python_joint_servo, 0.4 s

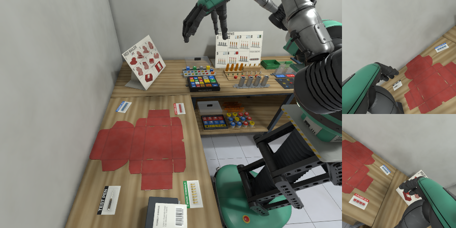R joints 52 100 -23 109 97 -78 16, 406 -438 457, 0 1 -100, 100 0 0, 96, tips 15 -12 123, 21 106 124, 4 106 125, -13 107 122, -28 104 102. L joints 110 -1 -61 72 61 -110 63, 470 -94 550, 0 0 -100, -100 0 0, 96, tips 15 12 123, 21 -106 124, 4 -106 125, -13 -107 122, -28 -104 102. Torso joints 342. Base. Camera 574 417 713, 1 -72 -69, -100 0 -1
right.servo_j([0.914, 1.746, -0.393, 1.905, 1.686, -1.359, 0.272])
right.gripper.move(0.096)
right.move_thumb(0.015, -0.012, 0.123)
right.move_index(0.021, 0.106, 0.124)
right.move_middle(0.004, 0.106, 0.125)
right.move_ring(-0.013, 0.107, 0.122)
right.move_little(-0.028, 0.104, 0.102)
left.servo_j([1.920, -0.021, -1.061, 1.262, 1.067, -1.925, 1.105])
left.gripper.move(0.096)
left.move_thumb(0.015, 0.012, 0.123)
left.move_index(0.021, -0.106, 0.124)
left.move_middle(0.004, -0.106, 0.125)
left.move_ring(-0.013, -0.107, 0.122)
left.move_little(-0.028, -0.104, 0.102)
torso.move(0.342)
base.move(0.000, 0.000, 0.000)

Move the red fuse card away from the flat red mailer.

right.servo_j([0.914, 1.744, -0.389, 1.909, 1.683, -1.363, 0.277])
left.servo_j([1.919, -0.016, -1.060, 1.270, 1.068, -1.927, 1.106])
base.move(0.017, -0.091, 0.024)
